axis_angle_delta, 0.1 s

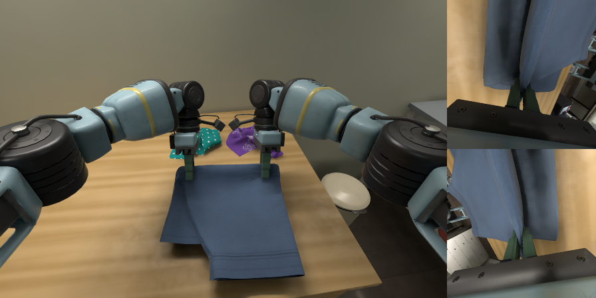R 569 -113 859, -48 -1 -88, 88 2 -48, 7. L 563 91 859, -47 -1 -88, -88 -3 47, 7. Base. Head 0 43. Camera 207 0 1286, 73 0 -68, 0 -100 0

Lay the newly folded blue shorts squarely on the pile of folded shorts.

right position: 0.9 0.0 -0.8; rotation: -0.20 0.98 0.00 2.5; gripper: 0.4
left position: 0.9 0.1 -0.6; rotation: 0.00 1.00 0.00 2.5; gripper: 0.4
base: 0.0 0.0 0.0
